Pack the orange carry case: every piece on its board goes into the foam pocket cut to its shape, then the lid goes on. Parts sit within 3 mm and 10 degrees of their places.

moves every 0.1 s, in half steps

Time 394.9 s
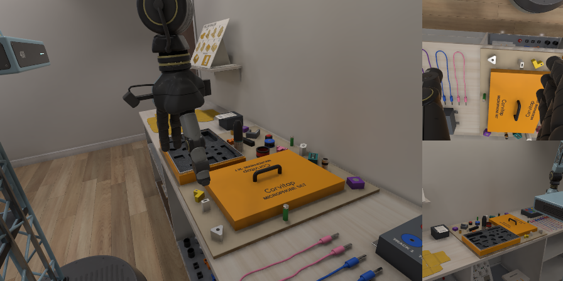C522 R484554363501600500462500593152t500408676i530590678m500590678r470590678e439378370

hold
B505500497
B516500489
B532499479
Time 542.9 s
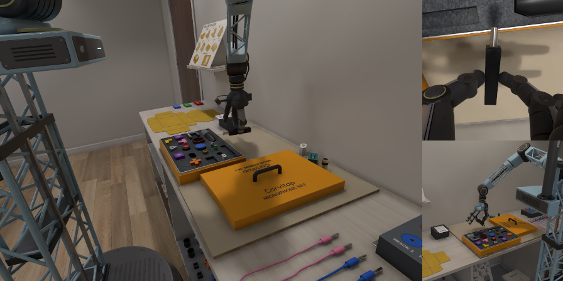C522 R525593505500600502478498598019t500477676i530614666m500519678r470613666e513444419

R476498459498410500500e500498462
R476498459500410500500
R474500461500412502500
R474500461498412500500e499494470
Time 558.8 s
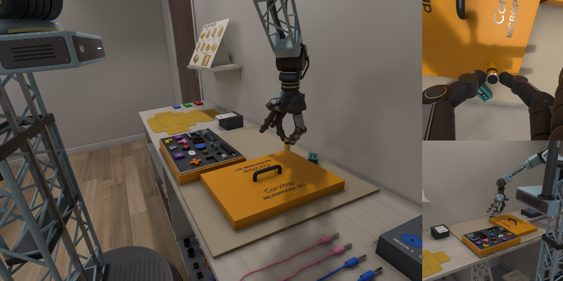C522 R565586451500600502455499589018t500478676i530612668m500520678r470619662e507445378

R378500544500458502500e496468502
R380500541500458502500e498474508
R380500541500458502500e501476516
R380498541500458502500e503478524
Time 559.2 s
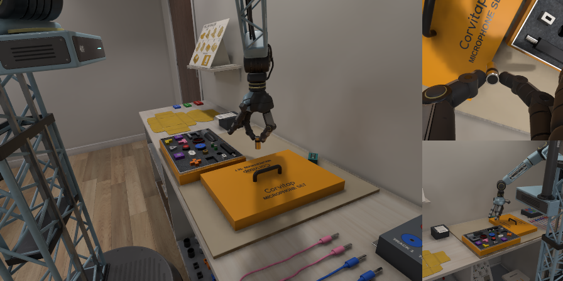C522 R536586461500600501427499568018t500478676i530612668m500520678r470619662e507438381

R378500544500458502500e505484532
R382500541500460502500e506486534
R390500537500468502500e508492536
R401504532500478502500e508500536
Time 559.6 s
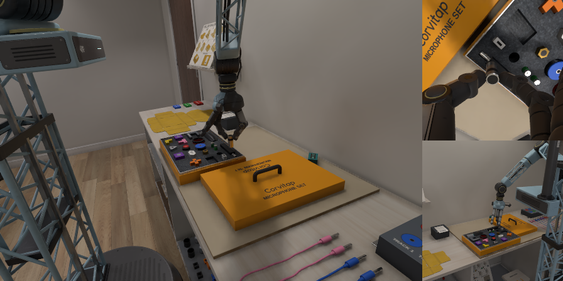C522 R511586470500600501410499545018t500478676i530612668m500520678r470619662e508434388

R435514523500488502500e509512528
R468522511e507522518
R490516502500498502500
hold
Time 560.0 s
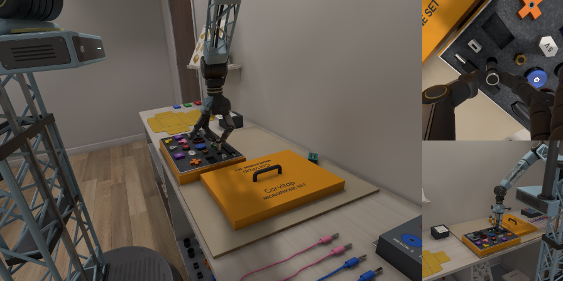C522 R501590473499600501408499539018t500478676i530612668m500520678r470619662e510437393

hold
hold
R502510500500500502500
R502520500500500504500
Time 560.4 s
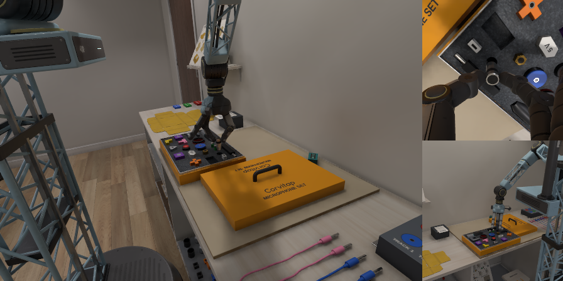C522 R501590473498600501408498539018t500478676i530612668m500520678r470619662e510438393

R500526500
R500528500
R500530500e504530506
R500530498t500502500i500505496m500497499e504528502
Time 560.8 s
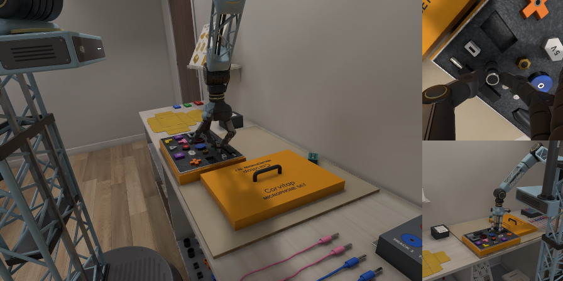C522 R501596473497600501408497539018t500478676i530612668m500520678r470619662e511443394

R500526498t500501500i500502499m500499500e504522502
R500520500t500499500i500501500m500501500e502520504
R500514500
Rt500499500m500501500
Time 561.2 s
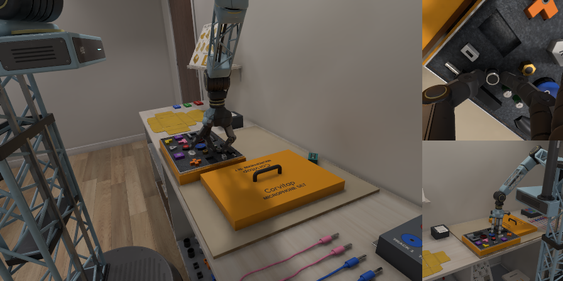C522 R501601473497600501408497539020t500477676i530613667m500521678r470619662e511448394

R500500500t500498500m500501500
Rt500498500m500502500
Rt500498500
Ri500506495m500502500r500503498
Ri500507494r500504496
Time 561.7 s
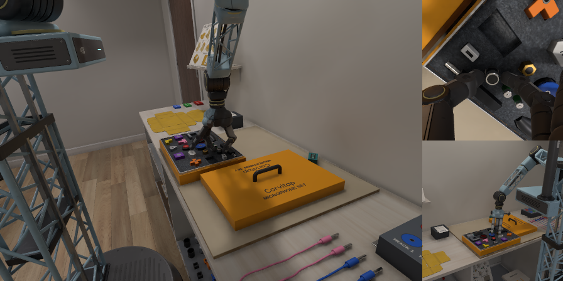C522 R501601473497600501408497539025t500475676i530612667m500523678r470620662e512448394

Ri500510492r500505496
R502488500t500497500m500503500r500505496
R506466498t500494500i500507494m500506500
R530456495500504500500t500491500i500505496m500509500e493464486
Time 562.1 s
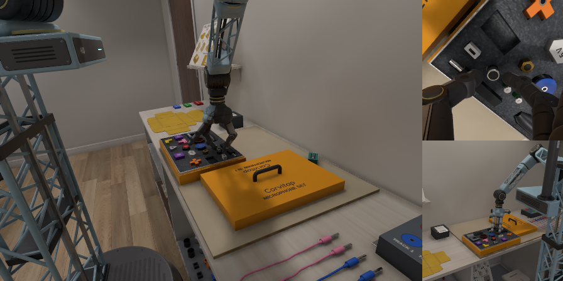C522 R502597473497600501408497539033t500471676i530619662m500527678r470624658e511444394

R568460491500514500500t500489500i500505496m500511500e493474476
R599476486498526502500t500488500m500511500e493490470
R617492483498536502500t500488500i500504496m500511500e495508474
R627498482500544500500t500488500m500511500e499522482
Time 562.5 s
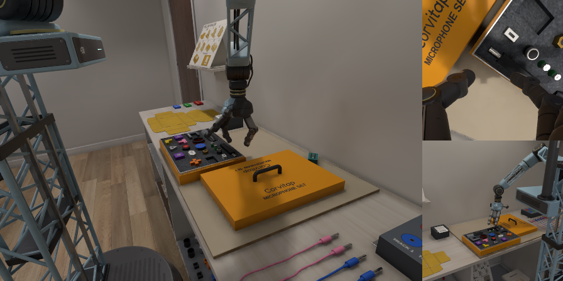C522 R525592469496600501419496558058t500458676i530623658m500540679r470624657e510442388

R629498482500546498500t500489500m500510500e501524488
R629500482500546498500e502528492
R629502482500546500500e504534502
R629502480498548500500e507540512
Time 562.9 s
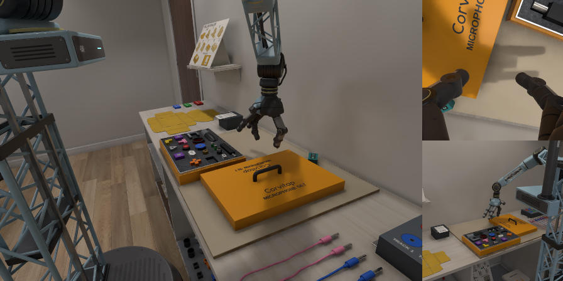C522 R553592465495600502444496583075t500450676i530624657m500548679r470624657e510449387

R629500480498548498500e507542516
R627502482500546498500e507542524
R629506482500544498500e510550536
R619520485498540498500t500504500m500496500e506562544
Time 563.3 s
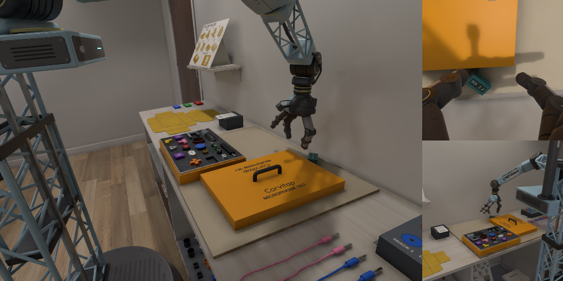C522 R580593461496600503475496597075t500450676i530624657m500548679r470624657e512459392

R602538487498528498500t500507500m500493500
R574548491500516496500t500499500m500501500
R540548496500508496500
R514536499
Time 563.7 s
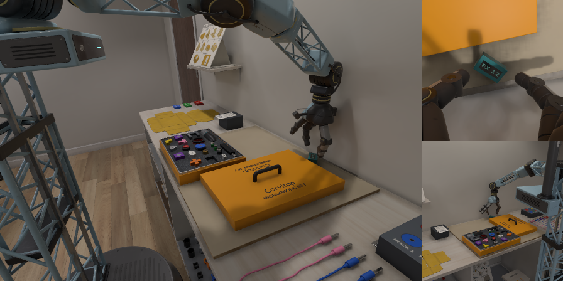C522 R594603459496600504487496599073t500451676i530624657m500547679r470624657e513474402

R502520502
hold
R498500500
hold
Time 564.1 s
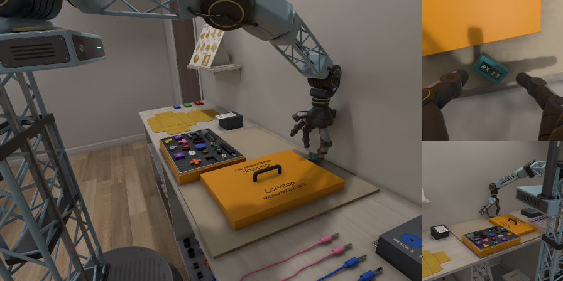C522 R594604459497600503487496599076t500449676i530624657m500548679r470624657e512476403

R500506498
R500520498
R500528498t500503500m500498500
R500530498i500498502m500496499r500498502
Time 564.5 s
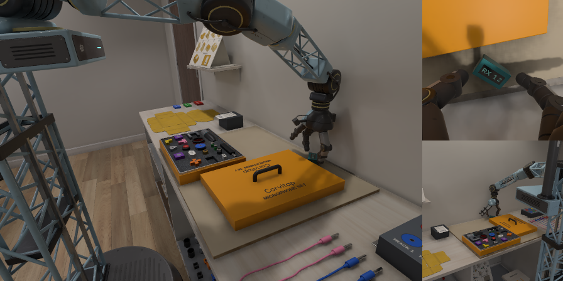C522 R594608459497600503487496599074t500450676i530624657m500548678r470624657e512478404

R500522498t500501500i500501500m500499500r500500499
R500512500t500503500m500497500
Rt500506500m500494500r500501499
Rt500510500m500491500
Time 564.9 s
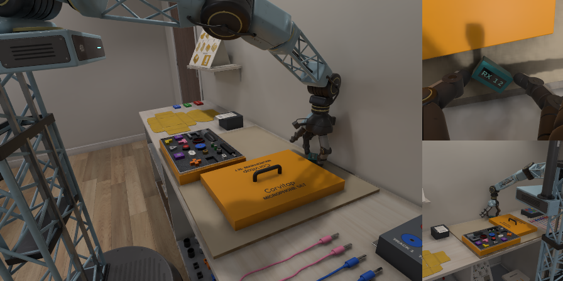C522 R594611459497600503487496599066t500454676i530624658m500543678r470621660e512481405

Rt500512500m500489500
Rt500501499i500500499m500497499r500502498
R498488500i500498502r500499501
R496466500i500497503r500498502e503474482
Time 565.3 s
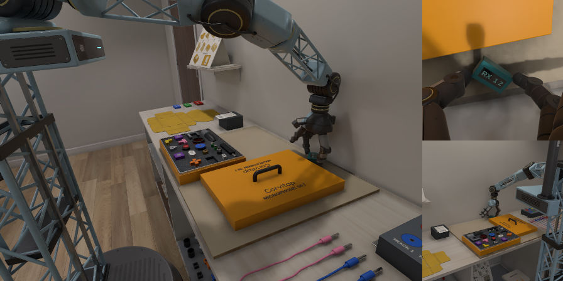C522 R594610459497600503487496599064t500455676i530621660m500542678r470621660e512480405

R484444499500506500500i500498501r500498502e504450466
R458430500500516500500t500503500i500498501m500496500e504420452
R438436499500528500500i500498502r500498501e500408448
R426454499500544502500i500495504r500499501
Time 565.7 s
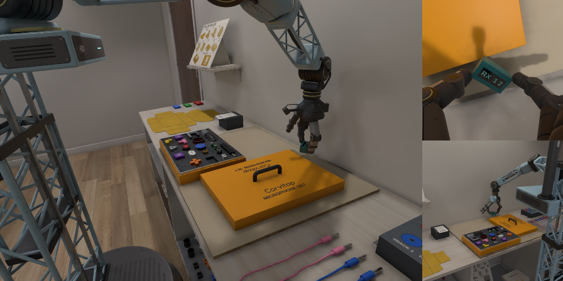C522 R586597459498600503498497600064t500455676i530619662m500542678r470618663e512464395

R420472500500554502500
R418478500500560502500i500498501
R414484500500562504500i500499500e495406516
R412490500500564504500i500499501e494392552
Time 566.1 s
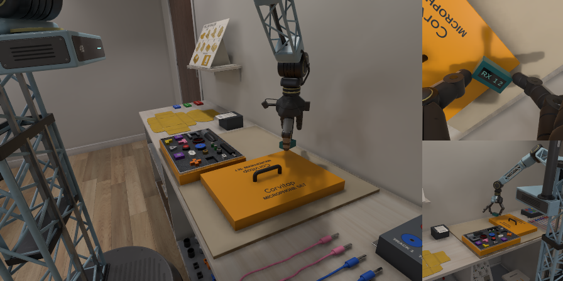C522 R566592459500600504546496589064t500455676i530614665m500542678r470618663e511445393

R410494502500566502500e492388582
R406496500500568502500e487396603
R406496498500570502500e483414601
R406498498498570502500i500501499
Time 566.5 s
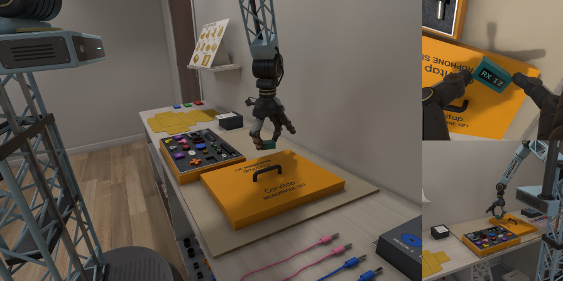C522 R546591459502600505584496554064t500455676i530613666m500542678r470618663e508422413

R406500500498570502500
R406498502500568502500
R406498502500568502500i500499500
R404498500498570502500
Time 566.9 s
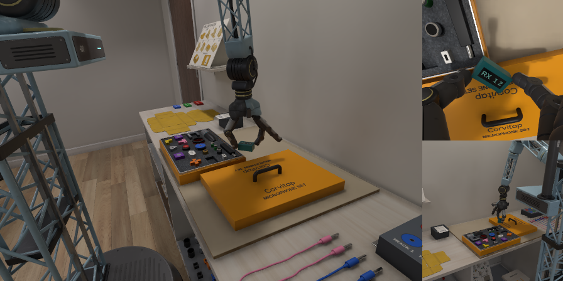C522 R525591459503600504600496504064t500455676i530613666m500542678r470618663e502411436

R400500500498572502500
R396500503500576500500
R394500501500570500500
R394502499498558500500
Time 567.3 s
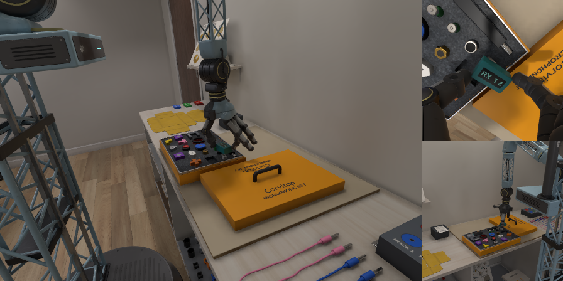C522 R503591460505600502588497452064t500455676i530613666m500542678r470618663e494407458

R414508500498538500500
R448518500498518500500
R478520499500504502500
R494512500
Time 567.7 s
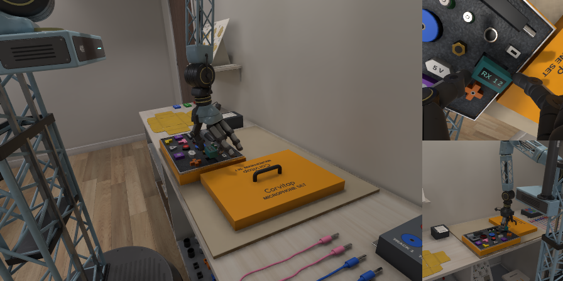C522 R493595460505600501581497441064t500455676i530613666m500542678r470618663e491410467

hold
hold
R500512500500498500500
R500524498500498498500t500502500m500497500
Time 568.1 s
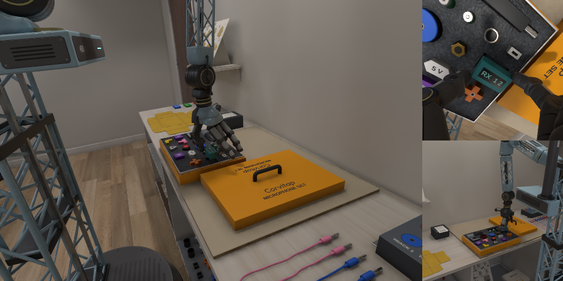C522 R493597460505600501581497442064t500455676i530613666m500542678r470618663e492411467

R498528498t500501500m500499500
R500524500t500499500m500501500e505526514
R500516498e502518510
Rt500499500m500501500e500508504
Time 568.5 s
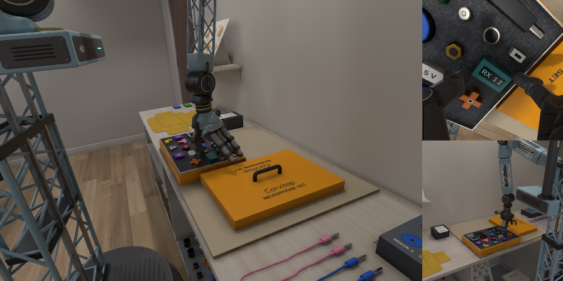C522 R493601459505600501581496442065t500454676i530613666m500543678r470618663e493417470

R500500500t500498500m500501500
Rt500497500i500505496m500503500r500503497
Rt500498500i500508494r500505496
Ri500508494
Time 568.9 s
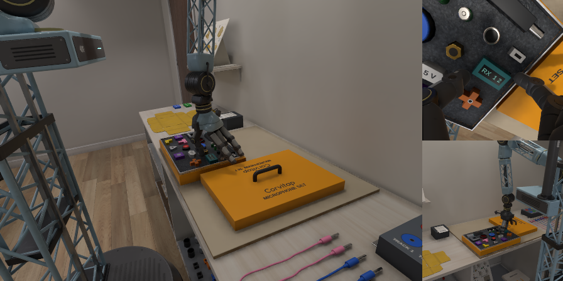C522 R493601459506600501581496442070t500452676i530618662m500545678r470619662e493417470

R500498500i500506495
R500482500i500505496r500505496
R502466500
R504460496
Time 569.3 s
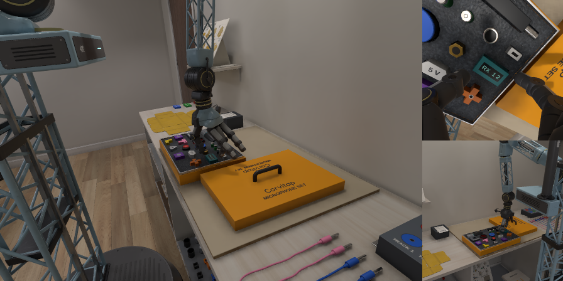C522 R493596459506600501582496442070t500452676i530624657m500546678r470624658e492413469

R508462492
R519470485
R527478481
R527488479
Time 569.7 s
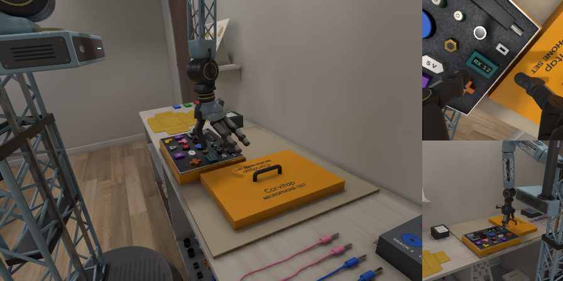C522 R496591457506600501582496442070t500452676i530625657m500546678r470624657e491406463

R525494483
R514498489
hold
R500500500
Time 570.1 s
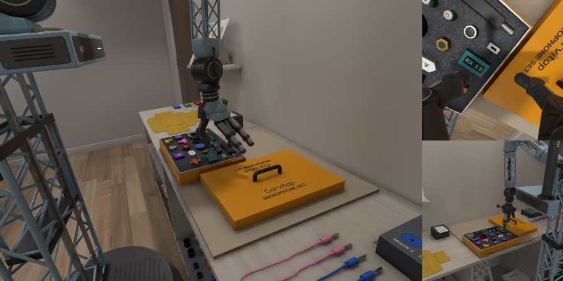C522 R500590454506600501582496442070t500452676i530625657m500546678r470624657e493405459

hold
Rt500499500
Rt500493502i500495504m500507501r500496503
Rt500478504i500485512m500518503r500485511
Rt500465502i500474518m500533502r500475517
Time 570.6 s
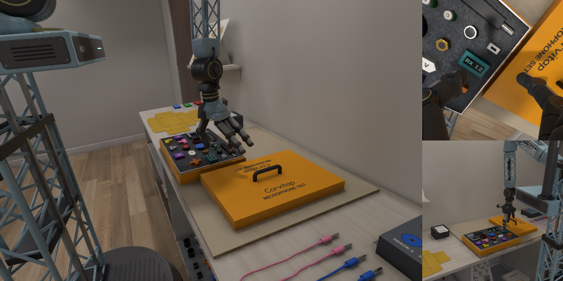C522 R500590454506600501581496442077t500449677i530622659m500549679r470622659e493405459

Rt500463498i500472517m500533499r500472516
Ri500479511r500479511
Rt500487497m500514497
Rt500494498r500496502
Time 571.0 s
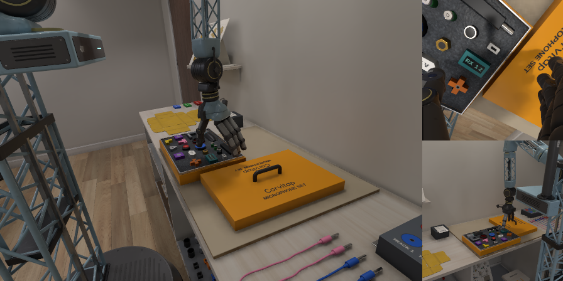C522 R500590454506600501581496442152t500410677i530592678m500586679r470592677e493405459

hold
R502498498t500500499i500498500m500499499r500498500
R512486491t500504500i500494500m500494500r500494500
R525478481500506500500t500508500i500492500m500491500r500492500
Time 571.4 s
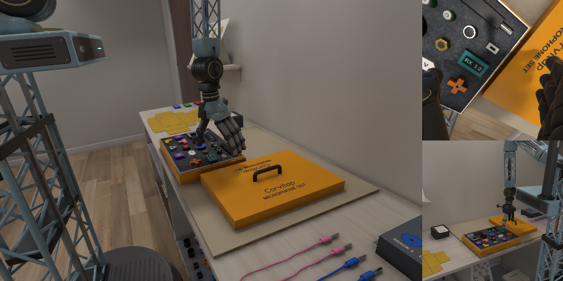C522 R501589454506600501582496442152t500410676i530588678m500587678r470588678e493404458

R550482462500518500500t500510500i500490500m500490500r500490500
R574492445498530502500t500511500i500490500m500490500r500490500
R591498434498538502500t500509500i500490500m500490500r500490500
R595500430496542500500t500507500i500490500m500490500r500490500
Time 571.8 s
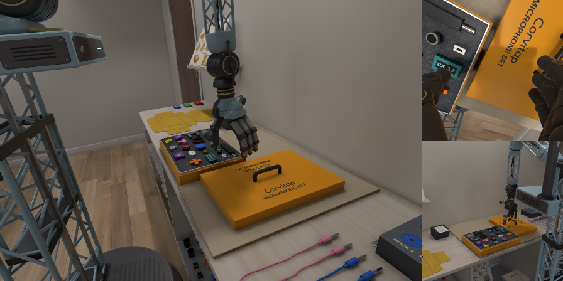C522 R515586443505600499568496427129t500422676i530575679m500574678r470575678e497402443

R595500430496544500500t500506500i500489500m500489500r500489500
R593502434498542500500t500506500i500489500m500489500r500489500
R583512438498534500500t500507500i500489500m500489500r500489500
R566522449498526500500t500508499i500489500m500489500r500489500e520532463
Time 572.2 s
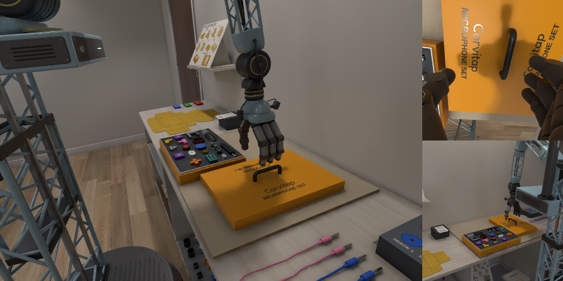C522 R535587428503600496543495410108t500429677i530562678m500561678r470562678e501407430

R541528472498514500500t500509499i500489500m500489500r500489500e519534477
R518530489t500509500i500489500m500488500r500489500
R504518496500500498500t500509500i500489500m500488500r500489500
R500506500t500510500i500489500m500488500r500488500
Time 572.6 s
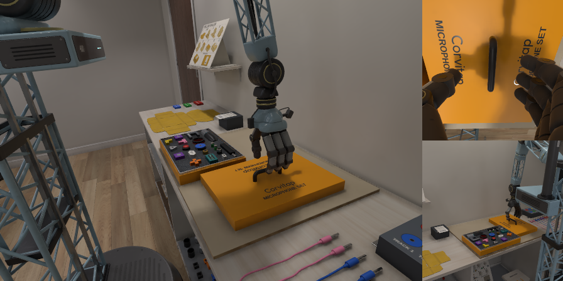C522 R541593424502600495537495407085t500438676i530549678m500547678r470549678e505413426

Rt500511500i500488500m500489500r500488500
Rt500510500i500488500m500489500r500488500
Rt500510500i500488500m500488500r500488500
Rt500510500i500488500m500488500r500488500
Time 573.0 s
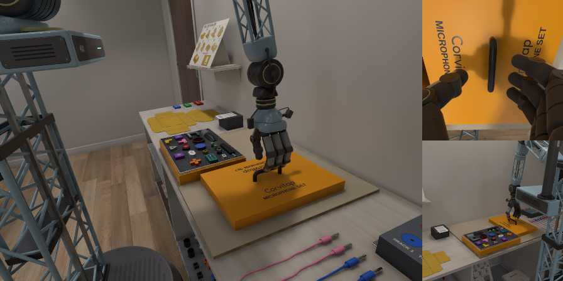C522 R541593424503600495537494407060t500450676i530535679m500534678r470535678e505413426

Rt500511500i500488500m500489500r500488500
Rt500512500i500494500m500494500r500494500
Rt500512500i500494500m500496500r500495500
Rt500513500
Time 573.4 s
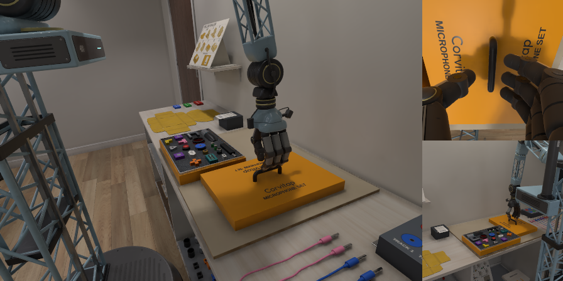C522 R541593424503600495537494407040t500461676i530525679m500524678r470525678e505413426

Rt500513500
Rt500503499i500498499m500498499r500498499
Rt500501499r500498499
R500506500t500503500i500500499m500499500r500500499
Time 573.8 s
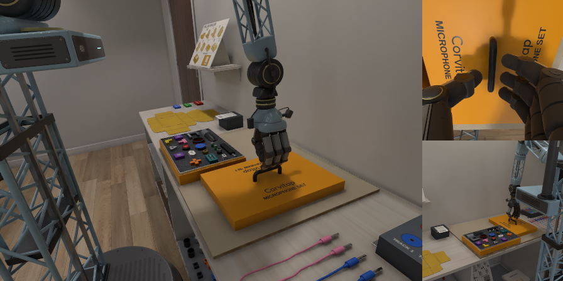C522 R541593424503600495538494407027t500471676i530521678m500522678r470522678e505413426

R500520500t500505499i500499500m500499500r500499500
R500530500t500501500i500500501m500500501r500500501
R498534498t500502500i500498500m500498500r500498500
R498528498t500504500i500495500m500495500r500495500
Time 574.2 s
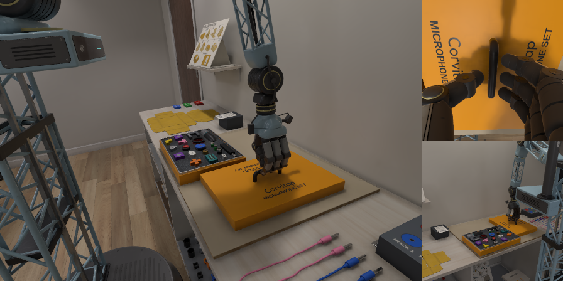C522 R541598424503600495538494407024t500474676i530521678m500521678r470521678e506418427

R500514500i500495500m500494500r500495500
Rt500505500i500495500m500495500r500495500
Rt500504500i500495500m500495500r500495500
Rt500504500i500494500m500499500r500495500
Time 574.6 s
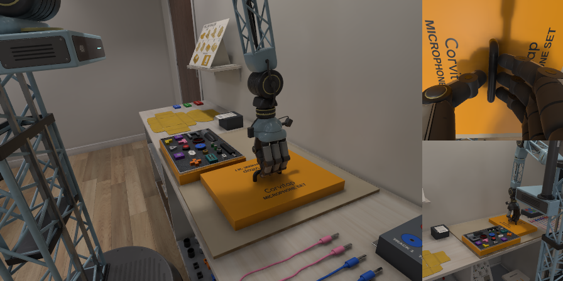C522 R541600424503600495537494407014t500479676i530516678m500516679r470516678e507420427

Rt500504501i500500499r500495500
Rt500502499i500498499m500497499r500499499
Rt500509497i500494498m500494498r500496498
Rt500515493i500490496m500490496r500492496
Rt500518492i500489496m500490496r500490496
R500494500t500518492i500489496m500490496r500490496
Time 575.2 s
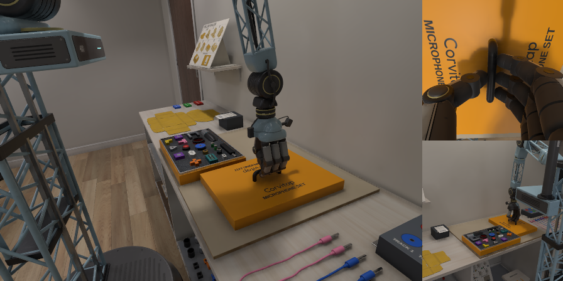C522 R541600424503600495537494407009t500481675i530513678m500513678r470513678e507420427

R500478500
R500458500
R498436502
R488426511500498500500
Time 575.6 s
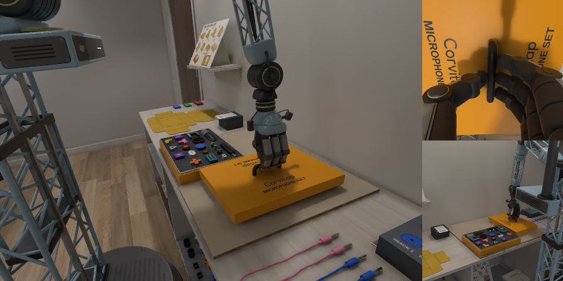C522 R540593424503600495537494407009t500481675i530513678m500513678r470513678e504413427

R473432529500490500500
R454446546500480500500
R441462563498464502500
R433476571498452502500
